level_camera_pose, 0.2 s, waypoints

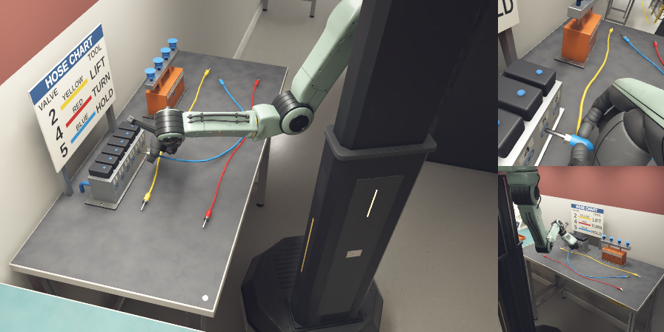R -246 924 999, -39 92 -2, 26 13 96, 1, tips 23 40 129, 25 67 131, 8 55 75, -14 52 67. Base. Camera 976, 3 69 72, 100 -5 0
R439731500461592498526513596001t500500500i500500500m500500500r500500500 B500500500

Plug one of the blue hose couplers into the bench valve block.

R437731500461592498526513596000t502511495i502489494
